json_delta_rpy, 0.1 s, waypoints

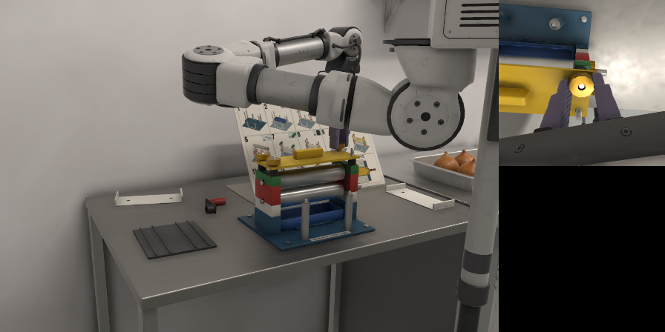R 403 -315 177, 0 0 -100, -46 -89 0, 27. Base. Camera 266 776 400, 30 -92 -25, -95 -31 0

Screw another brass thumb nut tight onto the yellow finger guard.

{"arm": {"position": {"x": 1.4, "y": 0.4, "z": -1.4}, "rotation": {"roll": 0.0, "pitch": 0.0, "yaw": -18.1}, "grip": 0.00}, "base": {"forward": -0.3, "left": -0.3, "turn_left": 0.0}}
